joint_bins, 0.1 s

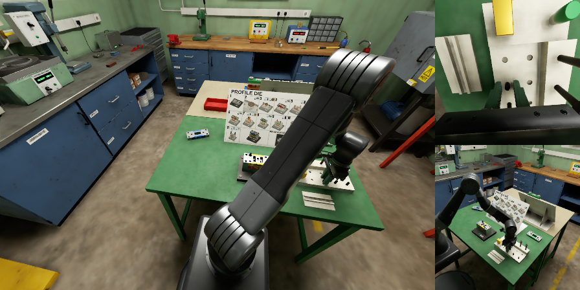R joints 40 48 83 0 48 -130, 421 -390 897, 0 0 -100, 100 1 0, 22. Torso joints 493. Base. Camera -88 13 1538, 70 13 -70, 18 -98 0

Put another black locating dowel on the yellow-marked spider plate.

128 128 128 128 128 128 1 128 128 128 128
